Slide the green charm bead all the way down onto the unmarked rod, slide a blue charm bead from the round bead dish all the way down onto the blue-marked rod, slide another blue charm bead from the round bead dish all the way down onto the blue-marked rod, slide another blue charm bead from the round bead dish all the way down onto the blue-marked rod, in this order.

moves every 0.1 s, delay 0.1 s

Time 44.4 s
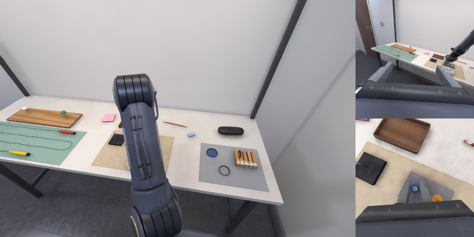C541 R449675397482586548594500534024e474556334 L397605240468513594595501532110e462541155

hold
R501499499500500501483
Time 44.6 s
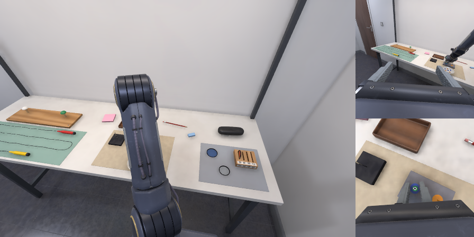C541 R449676397482586548594500534024e474556335 L397605240468513594595501532110e462541155

hold
R501499499
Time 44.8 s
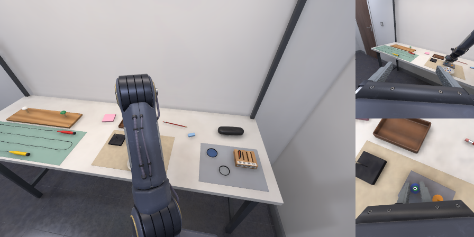C541 R449676397482586548594501534024e475556335 L397605240468513594595501532110e462541155

hold
hold
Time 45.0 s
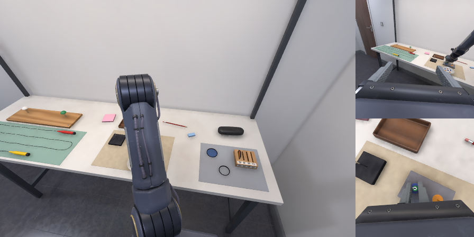C541 R449676397482586548594501534013e475556335 L397605240468513594595501532110e462541155

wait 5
R501498499
hold
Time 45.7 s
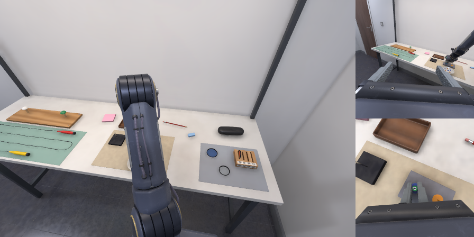C541 R449676397482586548594501534013e475556335 L397605240468513594595501532110e462541155

hold
hold
R501486499
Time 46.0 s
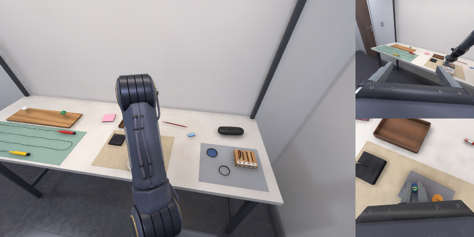C541 R449675397482586548594501534013e475556335 L397605240468513594595501532110e462541155

R501472499
R501462498
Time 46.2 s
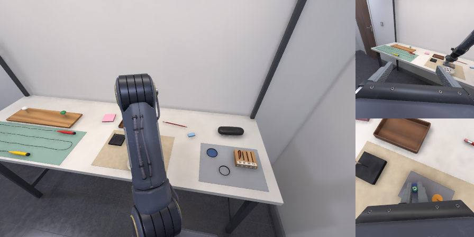C542 R449673397482586548594501534013e475555333 L397605240468513594595501532110e462541155

R500457499
R494459500500500499500e488484467
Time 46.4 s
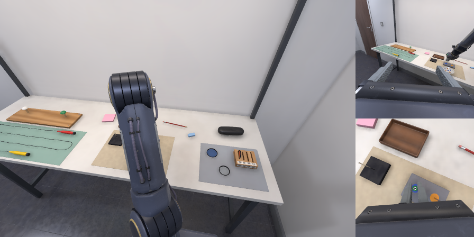C541 R449666397482586548594501534013e474550327 L397605240468513594595501532110e462541155

R486466501500499499500e483490473
R472480504500496500500e473499484
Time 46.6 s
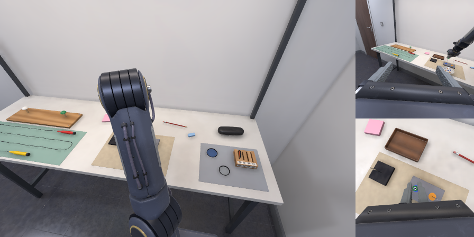C541 R448656397482586548594501535013e472547320 L397605240468513594595501532110e462541155

R458494506500494500500e464508495
R451504507501494500500
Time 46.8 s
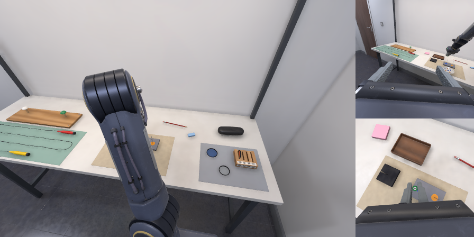C541 R443651398481586547593501537013e467546316 L397605241468513594595501532110e462541155

R448506506501493500500
R453506505500493500500
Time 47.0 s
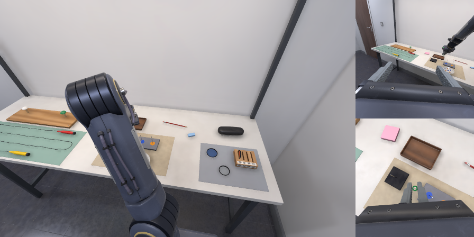C541 R432652400479586547591500541013e459549316 L397605240468513594595501532110e462541155

R457506505500493501500
R470509504
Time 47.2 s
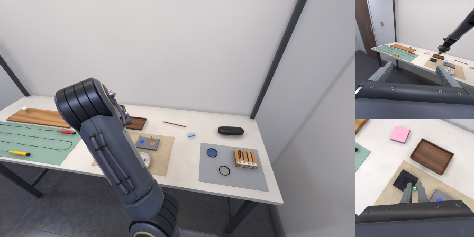C541 R421654401477586545589500546013e452553317 L397605240468513594595501532110e462541155

R483513502
R493511500
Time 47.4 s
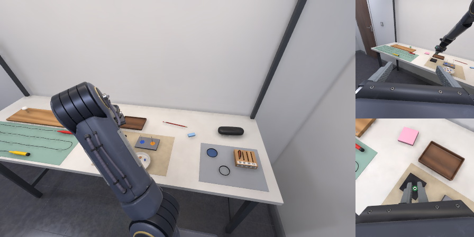C541 R414656402475586545587500549013e448556319 L397605240468513594595501532110e462541155

R498504499500499500500
R501499499
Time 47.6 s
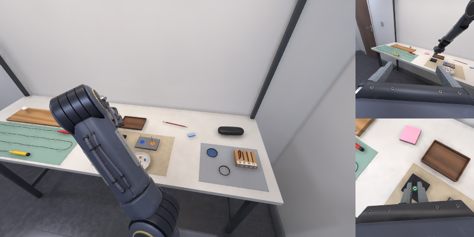C541 R412659402475586545587500549013e446558320 L397605240468513594595501532110e462541155

hold
hold
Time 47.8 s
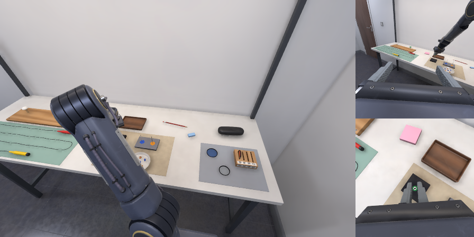C541 R412659402474586544587500550013e446558320 L397605240468513594595501532110e462541155

R500500500
R500501501
R500502501
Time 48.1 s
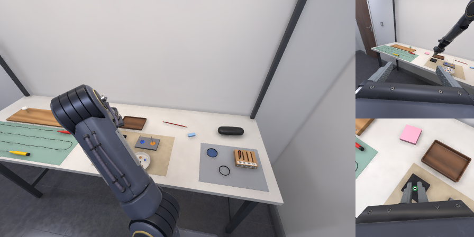C541 R412659402474586544587500550013e446558320 L397605240468513594595501532110e462541155

R500503500
R501504499
